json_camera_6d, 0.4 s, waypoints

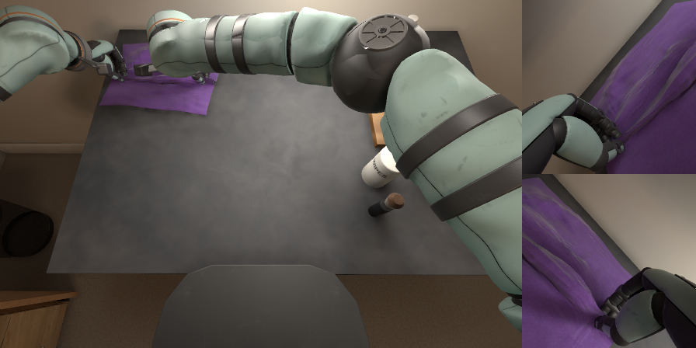R -138 -223 563, 0 35 94, 4 -94 35, 0, tips 12 34 102, 16 45 104, 4 44 103. L -331 -230 565, 0 35 94, -4 93 -35, 0, tips 15 -35 102, 19 -45 104, 4 -48 104. Base. Head 0 52. Camera 457, 0 -36 -93
{"right": {"position": [-0.138, -0.223, 0.563], "rotation": [-0.999, -0.037, 0.014, 0.039, -0.935, 0.352], "gripper": 0.000, "thumb": [0.012, 0.034, 0.102], "index": [0.016, 0.045, 0.104], "middle": [0.004, 0.044, 0.103]}, "left": {"position": [-0.331, -0.230, 0.565], "rotation": [0.999, 0.037, -0.009, -0.038, 0.935, -0.354], "gripper": 0.000, "thumb": [0.015, -0.035, 0.102], "index": [0.019, -0.045, 0.104], "middle": [0.004, -0.048, 0.104]}, "base": [0.000, 0.000, 0.000], "head": [0.000, 0.902]}

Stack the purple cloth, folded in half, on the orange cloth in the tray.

{"right": {"position": [-0.138, -0.225, 0.552], "rotation": [-0.999, -0.035, 0.015, 0.038, -0.934, 0.356], "gripper": 0.000, "thumb": [0.016, 0.057, 0.090], "index": [0.017, 0.028, 0.096], "middle": [0.004, 0.037, 0.100]}, "left": {"position": [-0.332, -0.232, 0.554], "rotation": [0.999, 0.036, -0.008, -0.037, 0.933, -0.357], "gripper": 0.000, "thumb": [0.017, -0.057, 0.091], "index": [0.016, -0.028, 0.096], "middle": [0.004, -0.039, 0.100]}, "base": [0.000, 0.000, 0.000], "head": [0.000, 0.902]}
